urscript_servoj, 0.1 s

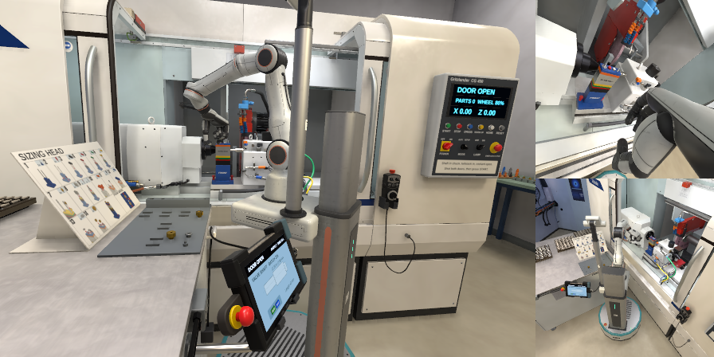R joints -1 6 104 -69 92 77, 546 -139 1159, -2 -5 -100, -3 -100 5, 19, tips 23 38 154, 24 95 157, 9 61 105, -14 57 94, -30 55 84. Torso joints 581. Base. Camera -393 911 1273, 49 -85 -20, -86 -51 4
servoj([-0.0166, 0.1030, 1.8214, -1.1993, 1.6108, 1.3468])
rq_move(219)
set_thumb([0.023, 0.038, 0.154])
set_index([0.024, 0.095, 0.157])
set_middle([0.009, 0.061, 0.105])
set_ring([-0.014, 0.057, 0.094])
set_little([-0.030, 0.055, 0.084])
set_torso([0.581])
set_base([0.000, 0.000, 0.0000])

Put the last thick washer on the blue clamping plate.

servoj([-0.1398, 0.0236, 1.9495, -1.1899, 1.6523, 1.4295])
rq_move(218)
set_thumb([0.024, 0.038, 0.154])
set_index([0.023, 0.096, 0.157])
set_ring([-0.014, 0.058, 0.094])
set_base([0.000, 0.000, -0.0002])
